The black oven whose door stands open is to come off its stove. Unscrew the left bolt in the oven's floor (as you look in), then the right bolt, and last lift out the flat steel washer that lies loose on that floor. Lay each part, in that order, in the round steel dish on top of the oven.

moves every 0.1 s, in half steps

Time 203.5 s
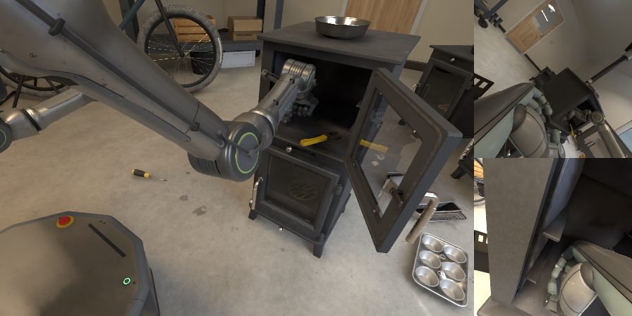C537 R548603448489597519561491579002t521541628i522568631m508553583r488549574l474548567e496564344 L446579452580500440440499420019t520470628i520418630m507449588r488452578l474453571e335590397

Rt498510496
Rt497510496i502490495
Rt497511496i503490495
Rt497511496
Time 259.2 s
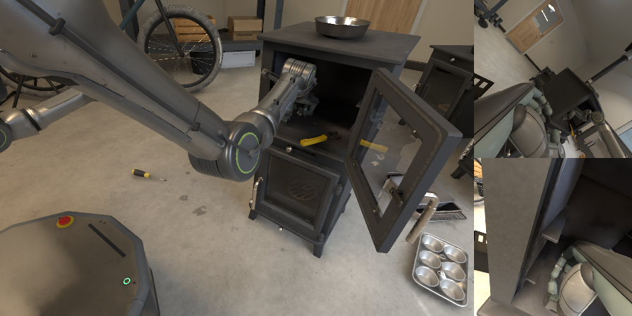C537 R548603448489597519561491579001t522541627i522568630m508553588r488548578l475547570e496564344 L446579452580500440440499420019t520470628i520418630m507449588r488452578l474453571e335590397

hold
Rt498509497i502491496
Rt498509497
Rt497510497i502490496
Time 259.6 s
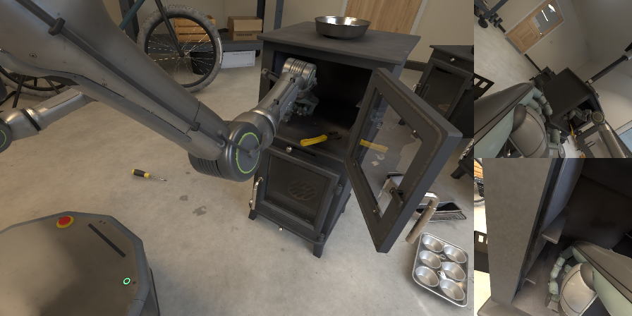C537 R548603448489597519561491579000t519542628i524567631m508553588r488548578l475547570e496564344 L446579452580500440440499420019t520470628i520418630m507449588r488452578l474453571e335590397

Ri502490496
Rt498511496
hold
Rt495502499i503499499
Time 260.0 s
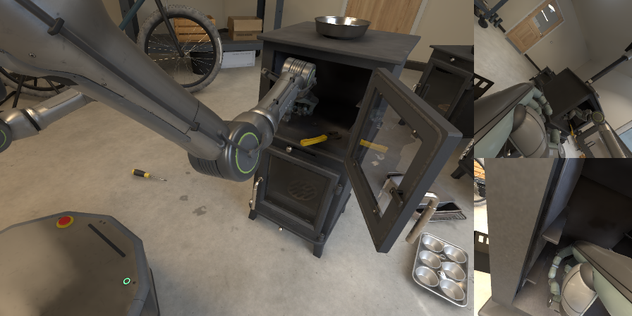C537 R548602448489597519561491579000t516543628i529565631m508553588r488548578l475547570e496564344 L446579452580500440440499420019t520470628i520418630m507449588r488452578l474453571e335590397

Rt493499499i504502499
Ri504503499
Rt499496500i501505500
Rt505495500i495505500
